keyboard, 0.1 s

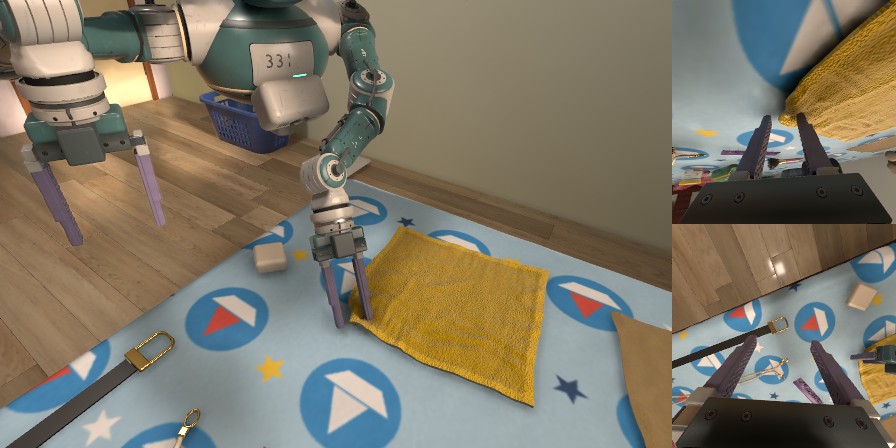R -258 262 357, 0 100 0, 88 0 47, 80. L 41 448 381, 23 80 -55, 95 -6 32, 36. Camera 466, 2 58 82, 100 -3 0

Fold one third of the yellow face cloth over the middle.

L> d1 x18
